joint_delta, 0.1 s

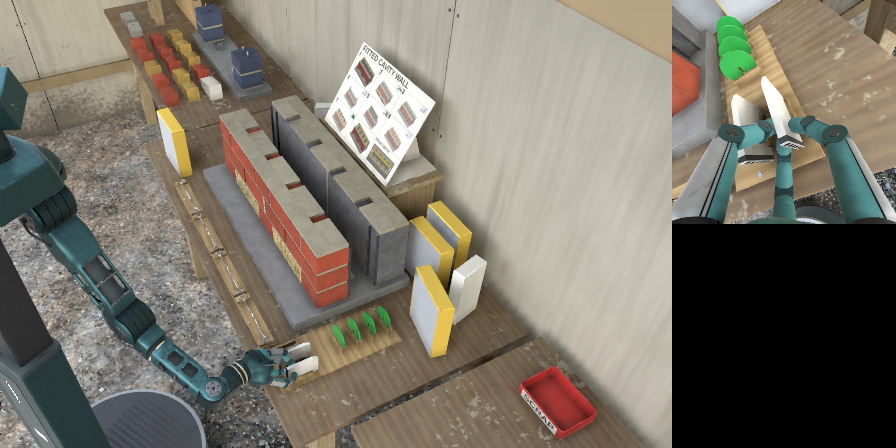R joints 89 27 44 91 -78 48, 299 -494 809, 68 -38 -63, -72 -17 -67, 12, tips 0 -14 153, 13 7 153, -12 7 153. Torso joints 681. Base. Camera -422 -1128 2245, 61 41 -68, 56 -83 0

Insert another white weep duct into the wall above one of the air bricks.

R500483561491500544488t500503499i491495495m504498498 B500500500
